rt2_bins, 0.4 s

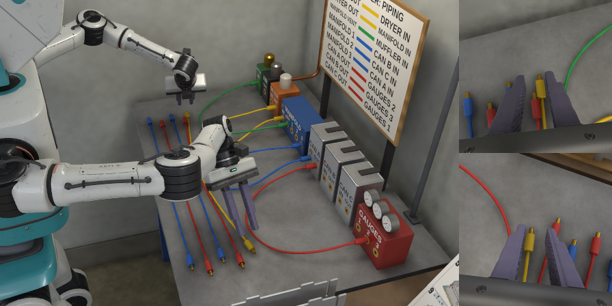R 530 -258 923, 6 -60 -80, -100 -9 0, 29. L 589 377 924, 15 58 -80, 97 -24 1, 29. Base. Camera 152 -1027 1815, 31 73 -61, 92 -40 0

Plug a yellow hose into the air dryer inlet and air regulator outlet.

0 128 128 128 128 128 128 197 128 128 128 128 128 128 197 130 128 128
